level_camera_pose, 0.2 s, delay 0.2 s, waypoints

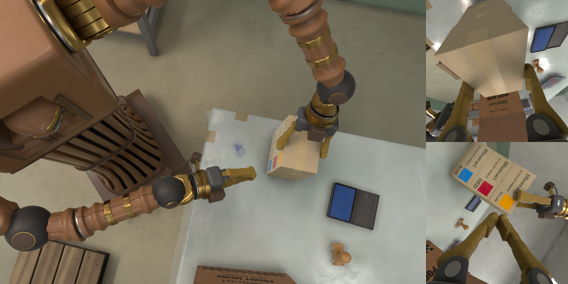R 94 783 71, 92 32 23, 24 -91 32, 0. L 225 770 136, -8 90 -42, 98 0 -20, 94. Camera 985, 0 98 19, 100 0 0
R523696268592532523524409532000 L556692284492590458598500480094

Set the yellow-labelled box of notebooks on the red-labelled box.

R524696268592532523524409532001 L557693284492590458598500480100
